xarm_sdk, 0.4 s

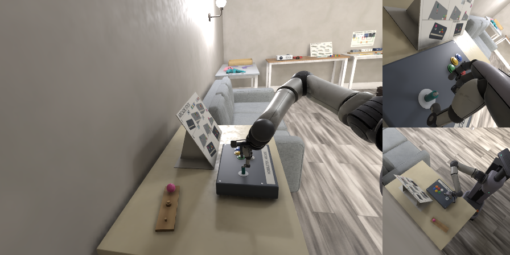R 379 -335 109, 13 -2 -99, 0 -100 2, 33, tips 13 8 92, 13 71 93, 5 36 63, -8 34 55. Base. Camera 542 379 553, 3 -93 -37, -100 0 -9
arm.set_servo_cartesian([379.1, -334.8, 108.7, 178.9, -7.8, 0.2])
arm.set_gripper_position(350)
arm.move_thumb(12.9, 7.8, 92.2)
arm.move_index(12.5, 70.8, 92.7)
arm.move_middle(5.2, 36.5, 62.6)
arm.move_ring(-8.4, 33.8, 55.1)
base.move(0.0, 0.0, 0.0)

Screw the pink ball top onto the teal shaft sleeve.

arm.set_servo_cartesian([379.2, -334.6, 110.8, 178.9, -7.7, 0.2])
arm.set_gripper_position(400)
arm.move_thumb(13.4, 3.5, 98.9)
arm.move_index(14.5, 77.3, 100.7)
arm.move_middle(4.7, 38.4, 75.5)
arm.move_ring(-8.4, 33.4, 54.9)
base.move(0.0, 0.1, 0.0)
